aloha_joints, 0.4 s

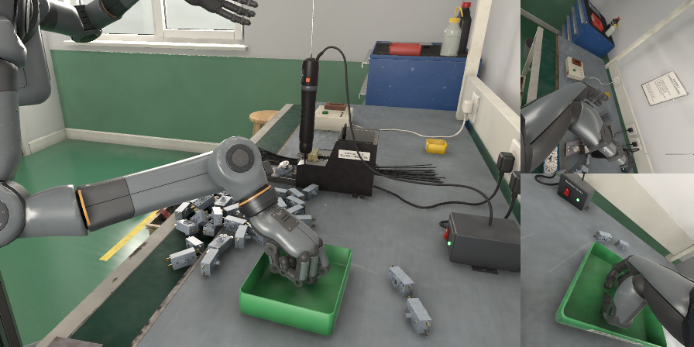R joints -14 20 6 109 -10 -76 58, 425 -488 4, 0 0 -100, 51 -86 0, 3, tips 17 32 107, 25 60 109, 6 43 71, -13 41 64. L joints 46 62 -22 119 -124 56 -48, 578 36 431, 39 -91 -18, -82 -42 39, 96, tips 17 13 122, 29 -106 123, 6 -107 125, -18 -107 121. Torso joints 651. Camera 112 -948 431, 43 81 -39, 88 -47 0
[0.795, 1.075, -0.384, 2.076, -2.156, 0.975, -0.846, 1.00, 0.017, 0.013, 0.122, 0.029, -0.106, 0.123, 0.006, -0.107, 0.125, -0.018, -0.107, 0.121, -0.251, 0.349, 0.108, 1.907, -0.167, -1.322, 1.020, 0.03, 0.017, 0.032, 0.107, 0.025, 0.060, 0.109, 0.006, 0.043, 0.071, -0.013, 0.041, 0.064, 0.651]

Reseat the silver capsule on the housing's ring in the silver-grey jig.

[0.795, 1.075, -0.384, 2.076, -2.156, 0.975, -0.846, 1.00, 0.017, 0.013, 0.122, 0.029, -0.106, 0.123, 0.006, -0.107, 0.125, -0.018, -0.107, 0.121, -0.250, 0.350, 0.110, 1.912, -0.165, -1.328, 1.017, 0.03, 0.017, 0.032, 0.107, 0.025, 0.060, 0.109, 0.006, 0.044, 0.074, -0.013, 0.041, 0.067, 0.651]
